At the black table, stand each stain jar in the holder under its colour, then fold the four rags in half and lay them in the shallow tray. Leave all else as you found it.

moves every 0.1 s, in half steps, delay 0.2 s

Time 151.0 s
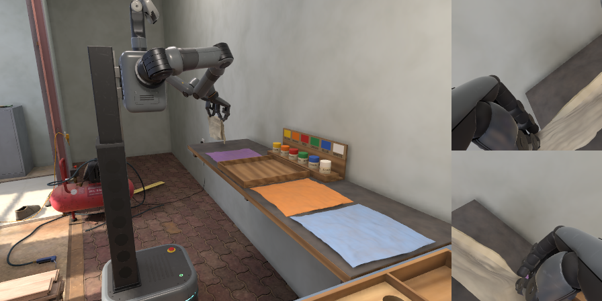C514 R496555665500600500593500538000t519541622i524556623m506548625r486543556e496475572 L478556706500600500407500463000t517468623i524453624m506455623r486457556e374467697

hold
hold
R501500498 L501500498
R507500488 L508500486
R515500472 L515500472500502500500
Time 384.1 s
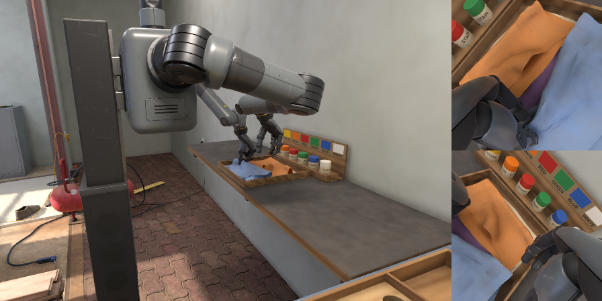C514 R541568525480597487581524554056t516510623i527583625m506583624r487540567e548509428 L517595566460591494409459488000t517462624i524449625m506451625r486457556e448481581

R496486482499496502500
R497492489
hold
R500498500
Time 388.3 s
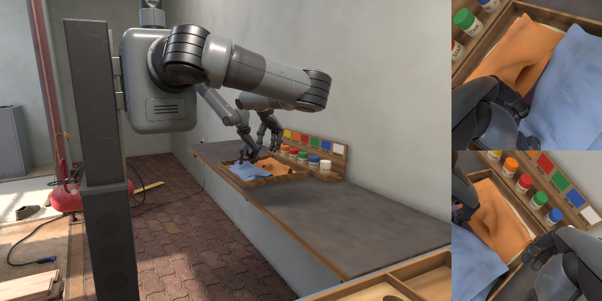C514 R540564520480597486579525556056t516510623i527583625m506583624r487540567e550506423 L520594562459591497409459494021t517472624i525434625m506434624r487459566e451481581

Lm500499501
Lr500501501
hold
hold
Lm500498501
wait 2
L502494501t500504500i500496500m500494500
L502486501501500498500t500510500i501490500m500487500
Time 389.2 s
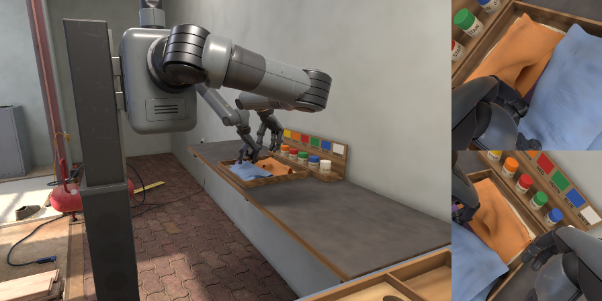C514 R540564520480597486579525556056t516510623i527583625m506583624r487540567e550506423 L520594562459591497409459494025t517474624i525433624m506433625r487460567e451481581

L504478500500500496500t500515500i501485500m500480499
L504472502500500496500m500488500
L503468504500500496500m500495500
L501468503500498496500m500501500
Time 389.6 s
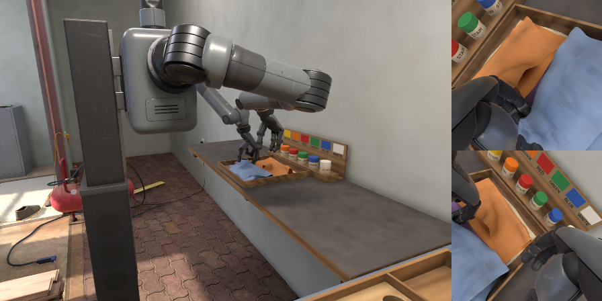C514 R540564521480597486579525556056t516510623i527583625m506583624r487540567e550506423 L521591562461592497408461494043t517482624i526424625m506421625r487460567e449480581

L495468504502496496500
L493470505501496498500m500501500
L492472507499496497500
L490472510500494496500
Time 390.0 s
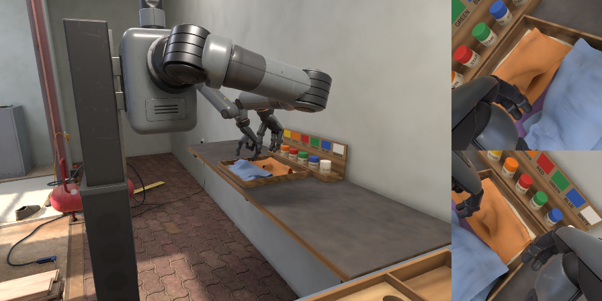C514 R540564520480597486579525556056t516510623i527583625m506583624r487540567e550506423 L521584563464593497407464492056t516489624i527417624m506416625r487460567e445477581

L487474511
L484474512501496498500
L484476512499494497500
L483478514499494497500
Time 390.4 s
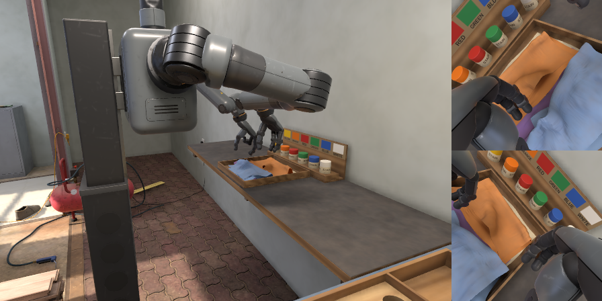C514 R540564520480597486579525556056t516510623i527583625m506583624r487540567e550506423 L519578565466594496407466489056t516490624i527417624m506417625r487460567e439474581

L482480513501496498500
L480482512501496498500
L484486509
L490490506
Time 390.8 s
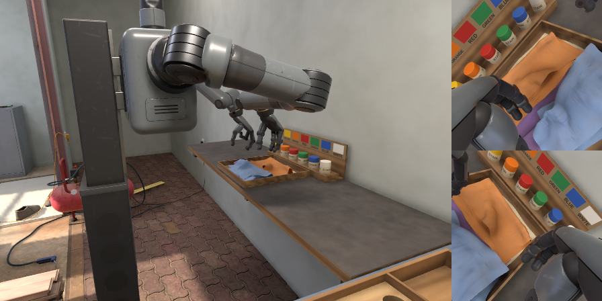C514 R540564520480597486579525556056t516510623i527583625m506583624r487540567e550506423 L515573568468595495406468485056t516490624i527417624m506417625r487460567e432471580

hold
hold
hold
R497504501503492499500t500506500i500495500m500495500 L499502502500506496500t500495500i500505500m500505500
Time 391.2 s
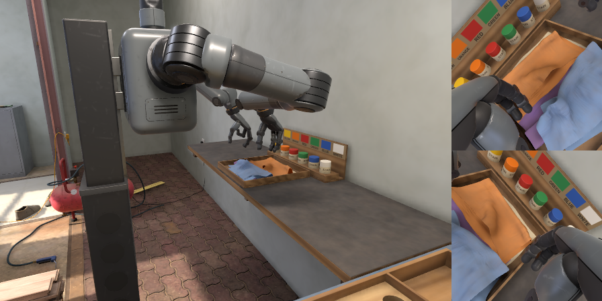C514 R540564520480597486579525556056t516510623i527583625m506583624r487540567e550506423 L513571569469595495406469484056t516490624i527417624m506417625r487460567e428470579

R493506501506486497500 L498504504499514493500
R491510500509478496500i500495500m500495500 L496508503496522491500i500505500m500505500
R488514500509472496500t500504500i500495500m500495500 L495510504495528488500t500496500i500505500m500505500
R488516500509470496500t500504500i500495500m500496500 L494510506496532486500t500496500m500505500
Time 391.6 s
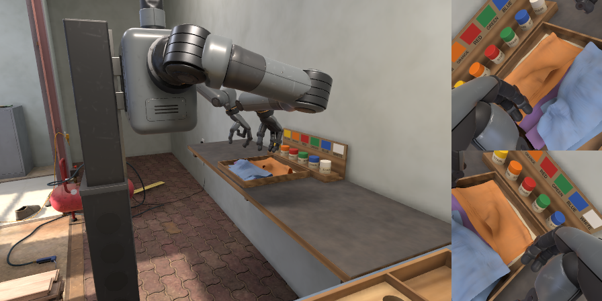C514 R540564521482597487576522561049t516514624i527580625m506580624r487540567e550507422 L513572569471596496405471489050t516487624i527421625m506420625r487460567e427470579

R488516500512468495500t500501500i500499500m500499500 L495510504496532486500t500496500
R488516500512468495500t501507499i500497499m500497499r500500499 L495510504496532486500t500498500m500501500
R488516500511470497500t501500500i500499500m500499500r500501500 L497510505496532486500t501492499i500504500m500504499r500499498
R487514502511470497500t501507499i500496499m500496499r500500499 L496510507496532486500t500498500i500501500m500501500r500500499
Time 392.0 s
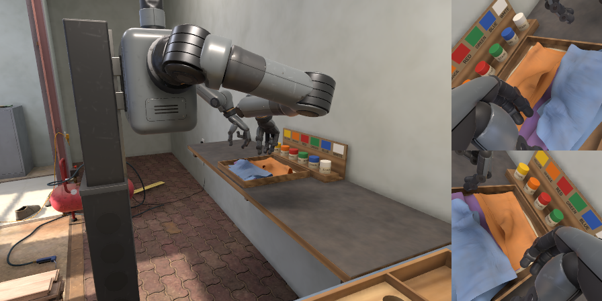C514 R538567521488599491561514578040t516518624i526575625m506575624r487540567e551508417 L512574570480598497403480513040t517482624i526425625m506426625r487460567e426470578

R488516500512468495500t500499501i500500501m500500501r500500501 L496510507497532489500t500500499m500499500
R488516500512468495500e502500480 L496512507497532489500t500503500m500498500r500500501
R490516501511470497500 L497512505495532488500t500502500i500499500
R490516501511470497500 L495512504495532488500
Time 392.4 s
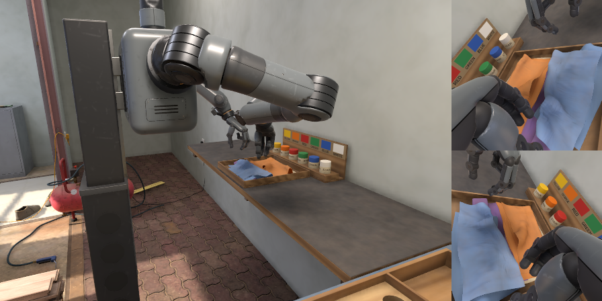C514 R535571522493600497541505591033t517523623i526572624m506572624r487540566e551510413 L511577572489599497407491536035t517479623i526427625m506427624r487460566e426470578

R490516501512470495500 L495510504496532486500
R488516500512470495500 L495510504496532486500
R488516500511468497500 L495512504495532488500
R490514501511468497500 L495512504495532488500e524514506
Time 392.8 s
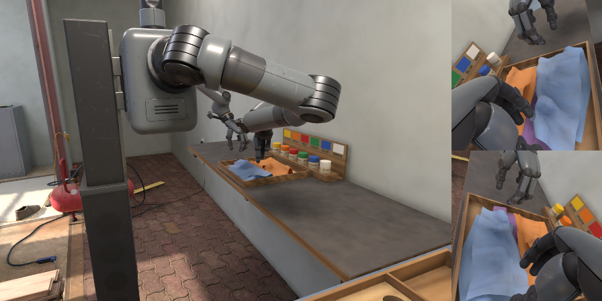C514 R533574522497600504519496598037t517520624i526574625m506574625r487540567e551510409 L511579573498600495418501558038t517481623i526426625m506426624r487460567e429472579

R491514500511470497500 L497510505495532488500
R494512499508478498500 L500508504497524489500
R496508500505488498500 L497506501498514495500
R497502501503494499500 L497502501499506497500
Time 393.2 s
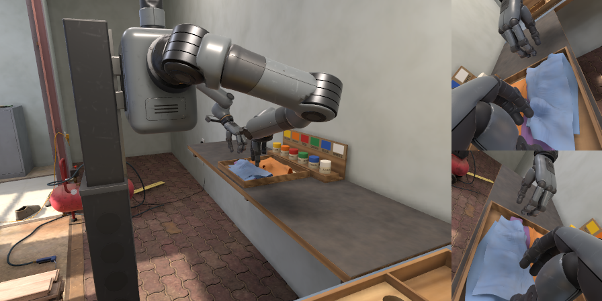C514 R531578523498599512495488599037t517520624i526574625m506574625r487540567e551509408 L510581573506599490435512575038t517481623i526426625m506426624r487460567e433476581

hold
hold
hold
L496502498506502501500t500505500i500495500m500495500
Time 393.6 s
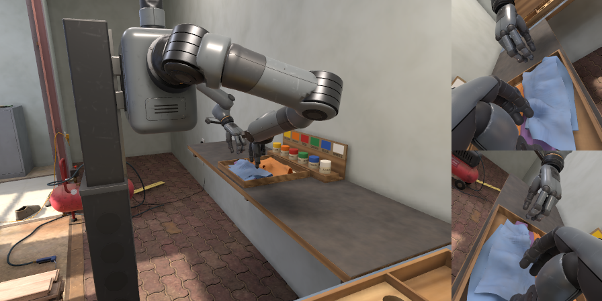C514 R530579523498599515488485598037t517520624i526574625m506574625r487540567e551508408 L510582574509599489441515579038t517481623i526426625m506426624r487460567e434477581

L492506493514502499500
L487508491522502498500
L483508489527504497500
L484510487530504496500
